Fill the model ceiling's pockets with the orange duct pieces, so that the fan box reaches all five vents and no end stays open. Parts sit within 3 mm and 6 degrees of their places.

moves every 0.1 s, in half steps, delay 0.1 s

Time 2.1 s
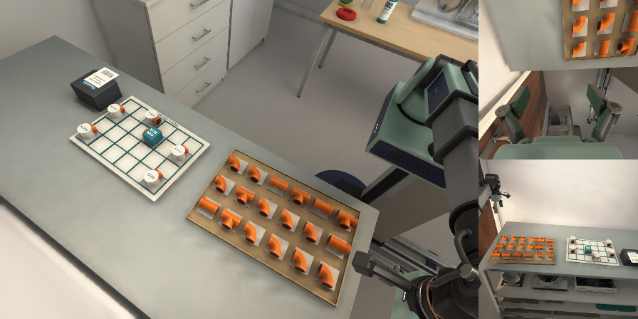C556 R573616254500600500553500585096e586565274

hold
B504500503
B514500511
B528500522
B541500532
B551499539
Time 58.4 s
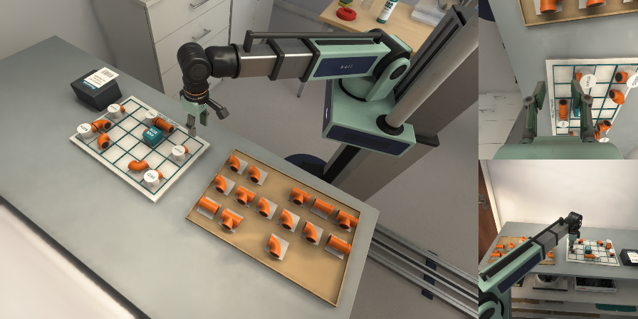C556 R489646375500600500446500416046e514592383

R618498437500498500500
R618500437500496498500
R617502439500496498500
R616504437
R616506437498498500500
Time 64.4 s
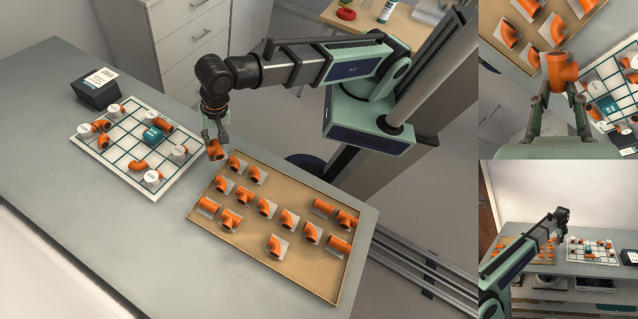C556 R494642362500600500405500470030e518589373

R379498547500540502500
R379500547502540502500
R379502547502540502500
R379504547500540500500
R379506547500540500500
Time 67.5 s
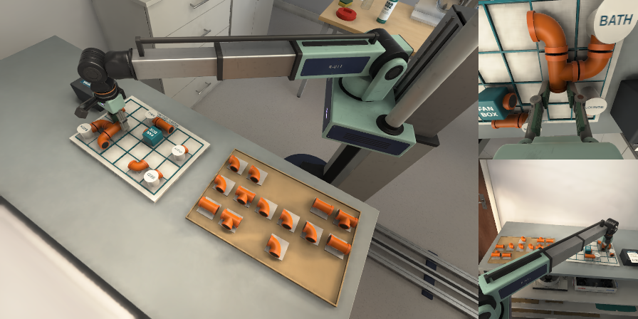C556 R414667393500600500417500556030e439610398

hold
hold
R500500500500500500510
R500500500500500500509
hold
hold
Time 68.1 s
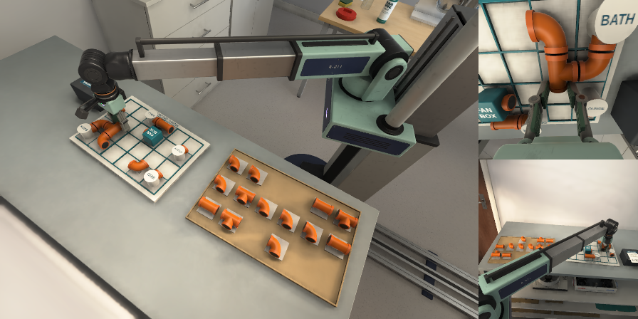C556 R414667393500600500417500556039e439610398

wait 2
R500488500
R500474500
R500454500
R502442498
R509440493500502500500
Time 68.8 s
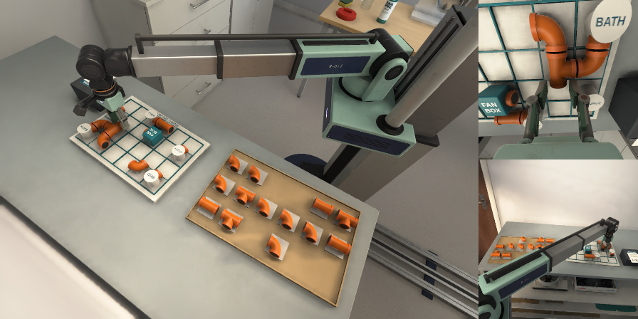C556 R415661393500600500417500556039e439604398

R524446486500506500507
R549458473500514500500
R571466460500522500500
R592470449500530500500
R605476441500534500500
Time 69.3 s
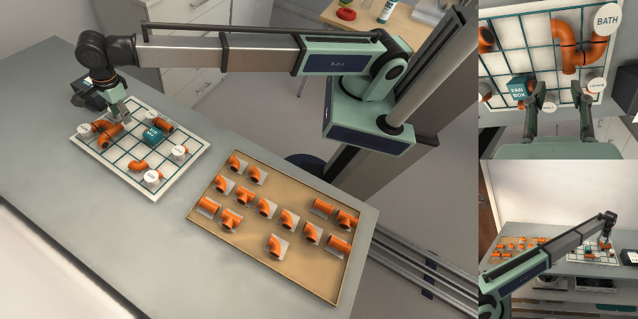C556 R422651389500600500422500563046e446596394

R610482438500536500500
R614484436500536500500
R614488438500536498500
R614490438500536498500
R612492436500536498500
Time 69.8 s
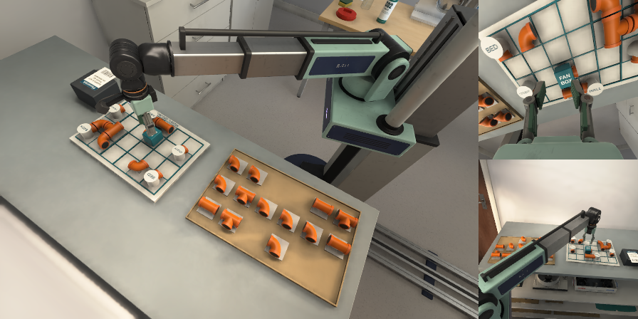C556 R447647375499600500442500582046e471592382

R612494436500536500500
R614496436500536500500
R614498438500534500500
R614498438498534498500
R612500436498536498500
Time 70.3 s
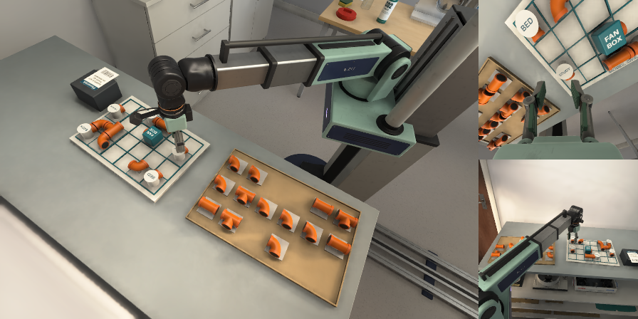C556 R475646359499600501470499595046e500591368

R612500436500536498500
R614502436500536500500
R614504436500536500500
R614506438498536500500
R612508438498536498500
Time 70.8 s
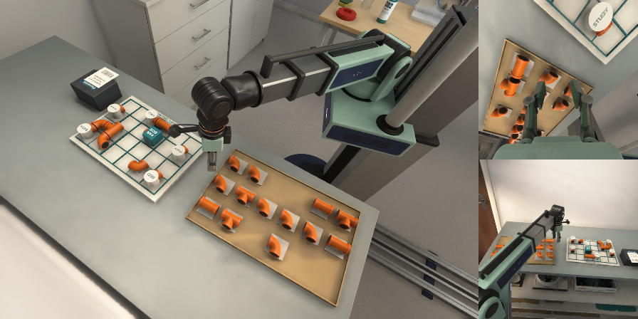C556 R501646344499600501498499600046e524592357

R612508438500536498500
R614510436500536498500
R614514436500536498500
R612518438498536500500
R610520438498534500500
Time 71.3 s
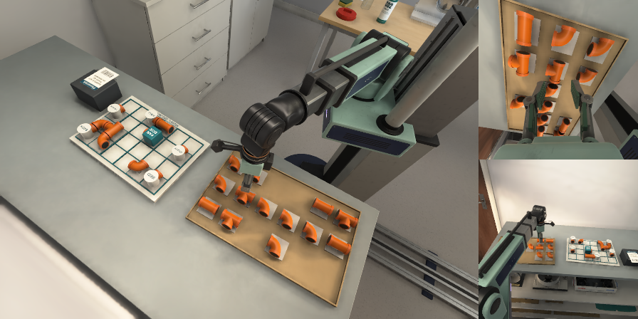C556 R525648331500600501523500597046e543594348

R603526441500532498500
R592530447500528498500
R569536460500522498500
R547536475498516500500
R524532486
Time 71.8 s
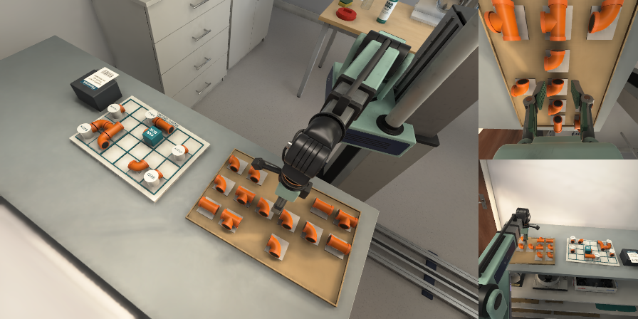C556 R548655318500600501547500588046e563600338

R509524495
R502512498500500498500
hold
hold
hold
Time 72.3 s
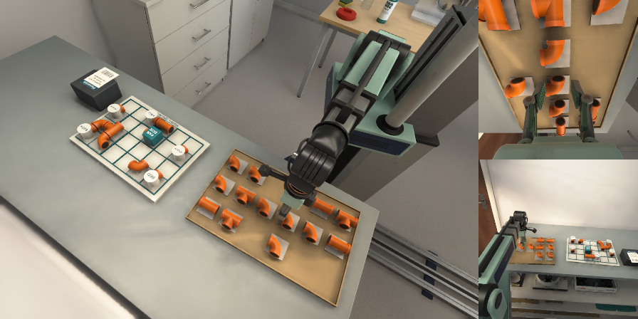C556 R550659317500600500549500587046e564603338

R500508500
R498518500
R498530500
R498534500500498500500
R500534500
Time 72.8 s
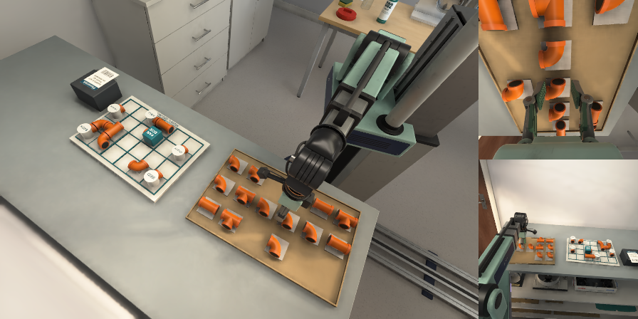C556 R550663317500600500549500587046e564605338

R500530500
R500524500
R500516500
hold
R500504500
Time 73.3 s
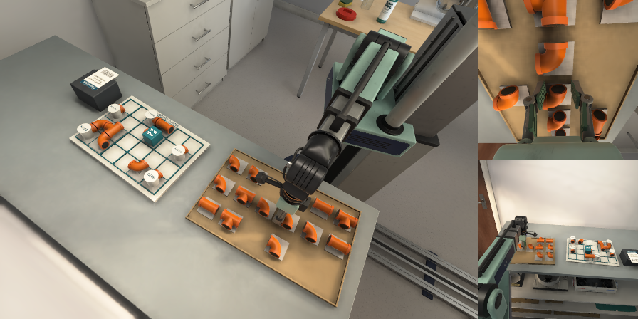C556 R550668317500600500548500588046e564611338

R500502500
R500502500500500500472
hold
hold
hold
hold
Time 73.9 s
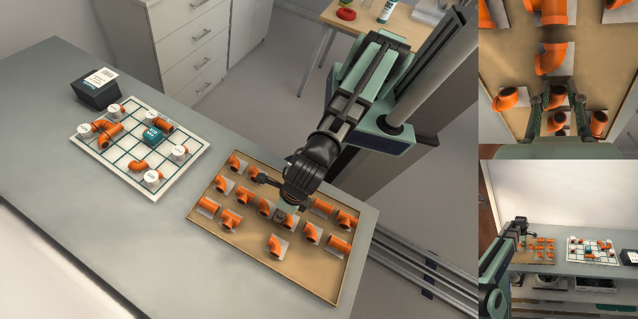C556 R550669317500600500548500588030e564611338

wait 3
R500488500
R500472500
R500450500
R496434503
R479430511500494500500
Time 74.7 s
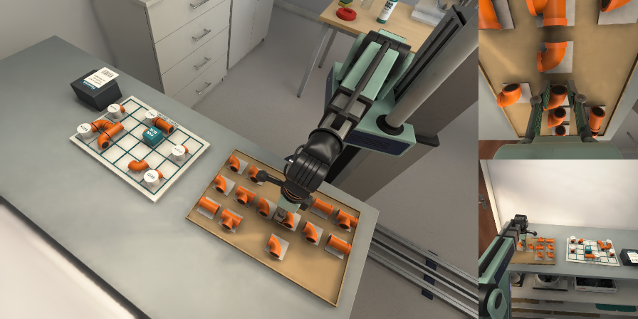C556 R550663317500600500548500588030e564605338

R459434522500486500500
R430444536500476500500
R410450549500468500500
R393460559500464500500
R388468562500462502500
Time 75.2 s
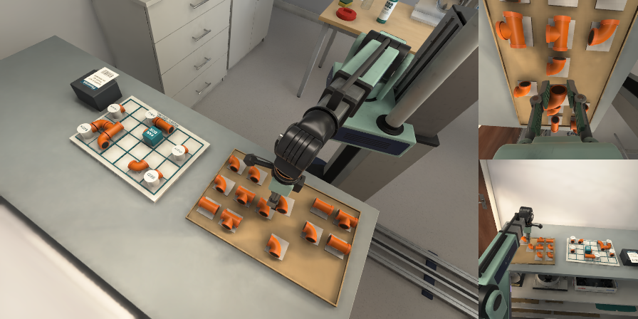C556 R536649324501600499534500594030e550594344

R384474563502460502500
R384478563502460502500
R382484565502460500500
R382488565500460500500
R382490565500458502500
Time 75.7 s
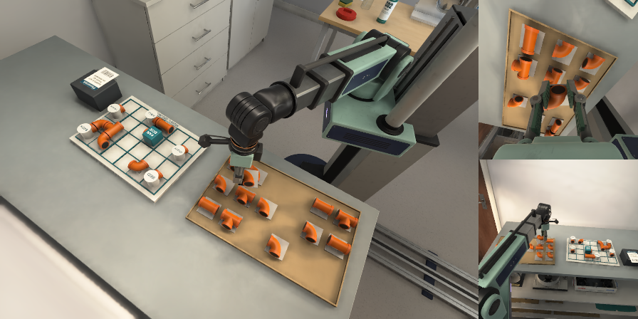C556 R510644339501600500503500600030e526590355

R384492563500458502500
R384494563500458502500
R382496563500460500500
R382498565500460502500
R382500565502460502500
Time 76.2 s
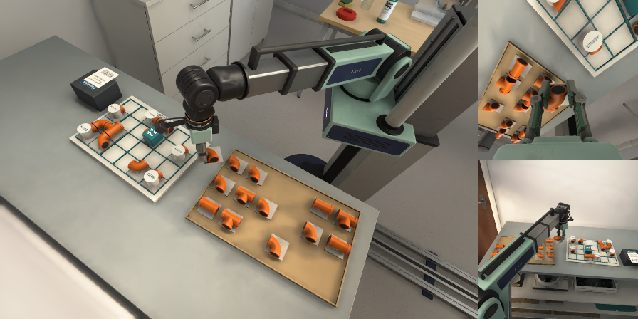C556 R486642352501600499474501597030e507589364

R382502565502458502500
R382506565500458500500
R382508565500460500500
R384510565500460500500
R384514563500460502500
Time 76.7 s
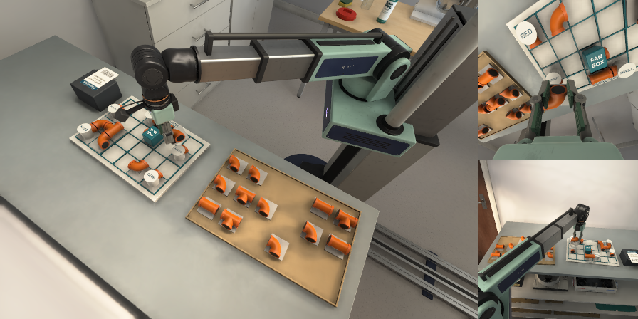C556 R456643368501600500442501582030e476589378

R386518562500460502500
R391524560500462502500
R402528552500466500500
R425534541502474500500
R449536527502482502500
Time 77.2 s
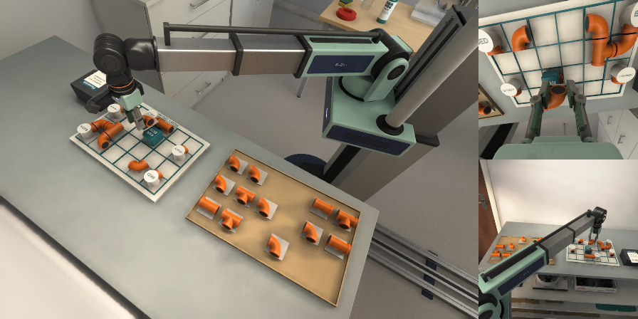C556 R431648381501600500421501561030e454594388

R474532516500490502500
R489524506
R498514500
hold
R500500500
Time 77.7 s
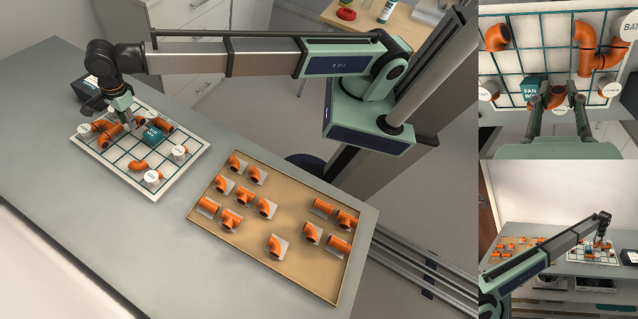C556 R426654384500600500417500556030e451598390

hold
hold
R500508500
R502520500
R502534500
R500542500
